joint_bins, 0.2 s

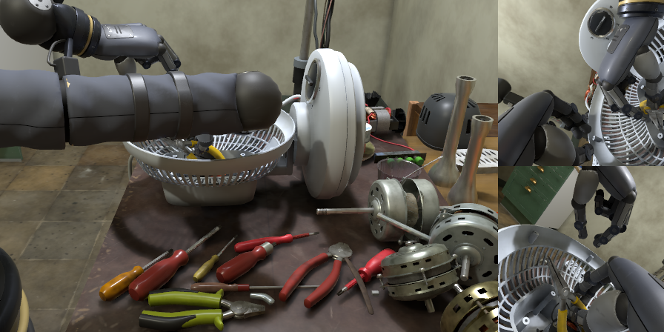R joints 77 -1 -71 23 131 -87 -95, 606 60 76, -15 41 -90, -35 83 44, 4, tips 15 37 124, 23 55 125, 6 58 125, -10 43 56, -22 42 51. L joints 116 11 -121 112 -122 102 -70, 543 112 153, 25 48 -84, -89 -24 -40, 12, tips 15 -33 124, 23 -60 126, 7 -60 126, -10 -40 66, -22 -39 59. Torso joints 292. Camera 666 -646 396, 3 89 -45, 100 -2 2

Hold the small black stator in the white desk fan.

129 133 130 138 127 130 135 0 128 128 128 128 128 128 128 128 128 128 128 128 128 128 128 128 128 128 128 128 128 128 32 128 128 128 128 128 128 128 128 128 128 128 128 128 128 128 128
